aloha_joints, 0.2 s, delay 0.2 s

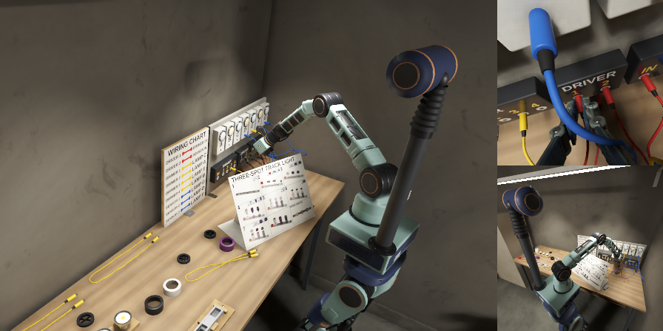R joints 18 60 -2 75 60 22 -81, 763 -166 110, 60 11 -79, 17 -99 -1, 11. Torso joints 425. Base. Camera -354 1202 1036, 55 -69 -48, -74 -66 10
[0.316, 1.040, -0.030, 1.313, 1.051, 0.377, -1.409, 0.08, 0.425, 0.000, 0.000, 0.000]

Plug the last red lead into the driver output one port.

[0.332, 1.045, 0.004, 1.312, 1.073, 0.346, -1.442, 0.00, 0.425, 0.000, 0.000, 0.000]
